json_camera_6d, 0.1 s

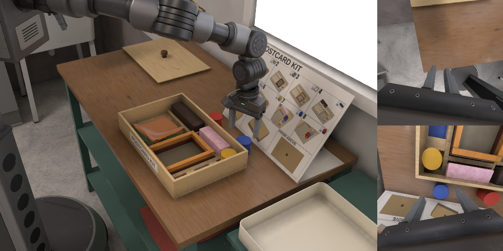R 173 11 1248, 0 82 58, -80 -35 49, 75. L -520 -417 1659, 26 76 60, 16 58 -80, 20. Base. Camera 842, 0 -81 -59
{"right": {"position": [0.173, 0.011, 1.248], "rotation": [-0.603, 0.464, -0.649, -0.798, -0.347, 0.493], "gripper": 0.075}, "left": {"position": [-0.520, -0.417, 1.659], "rotation": [0.953, -0.303, -0.029, 0.159, 0.577, -0.801], "gripper": 0.020}, "base": [0.000, 0.000, 0.000]}

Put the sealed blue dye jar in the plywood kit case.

{"right": {"position": [0.178, 0.013, 1.257], "rotation": [-0.696, 0.422, -0.581, -0.718, -0.407, 0.564], "gripper": 0.075}, "left": {"position": [-0.520, -0.417, 1.659], "rotation": [0.953, -0.303, -0.029, 0.159, 0.577, -0.801], "gripper": 0.020}, "base": [0.000, 0.000, 0.000]}
